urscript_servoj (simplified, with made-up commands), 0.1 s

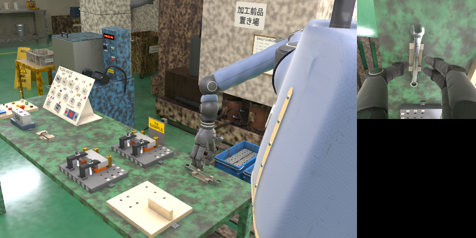R joints 89 103 -118 125 -64 -14 51, 340 -625 53, 2 5 -100, 55 83 5, 34, tips 0 -29 177, 15 27 178, -15 28 178. Torso joints 841. Base. Camera 255 731 825, 14 -91 -38, -99 -17 4
servoj([1.5496, 1.7999, -2.0517, 2.1789, -1.1104, -0.2371, 0.8926])
rq_move(198)
set_thumb([0.000, -0.029, 0.177])
set_index([0.015, 0.027, 0.178])
set_middle([-0.015, 0.028, 0.178])
set_torso([0.841])
set_base([0.000, 0.000, 0.0000])

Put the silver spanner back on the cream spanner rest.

servoj([1.5540, 1.8176, -1.9887, 2.2046, -1.1790, -0.2110, 0.9159])
set_middle([-0.015, 0.027, 0.178])
set_base([0.000, 0.000, 0.0002])
